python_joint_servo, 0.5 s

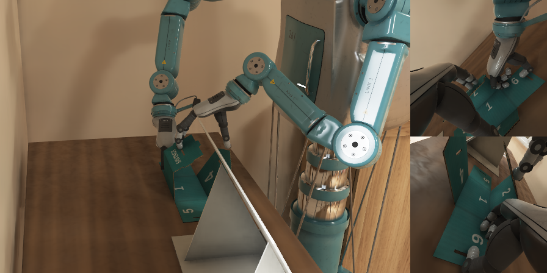R joints 93 5 -145 75 21 7 81, 467 -2 -3, -6 2 -100, 33 95 0, 21, tips 17 22 106, 17 72 107, 6 44 75. L joints 22 21 -48 126 -2 -90 44, 410 79 105, 7 -1 -100, -99 15 -7, 96, tips 15 12 123, 21 -106 124, 4 -107 125. Torso joints 317. Base. Camera 830 1206 633, -32 -86 -39, -94 33 5
right.servo_j([1.626, 0.084, -2.536, 1.312, 0.373, 0.118, 1.406])
right.gripper.move(0.021)
right.move_thumb(0.017, 0.022, 0.106)
right.move_index(0.017, 0.072, 0.107)
right.move_middle(0.006, 0.044, 0.075)
left.servo_j([0.392, 0.366, -0.835, 2.206, -0.035, -1.578, 0.766])
left.gripper.move(0.096)
left.move_thumb(0.015, 0.012, 0.123)
left.move_index(0.021, -0.106, 0.124)
left.move_middle(0.004, -0.107, 0.125)
torso.move(0.317)
base.move(0.000, 0.000, 0.000)

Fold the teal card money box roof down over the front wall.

right.servo_j([1.616, 0.073, -2.548, 1.301, 0.374, 0.119, 1.409])
right.gripper.move(0.023)
right.move_index(0.016, 0.075, 0.111)
left.servo_j([0.237, 0.443, -0.909, 2.204, -0.298, -1.326, 0.881])
left.move_thumb(0.016, 0.012, 0.123)
left.move_index(0.022, -0.105, 0.125)
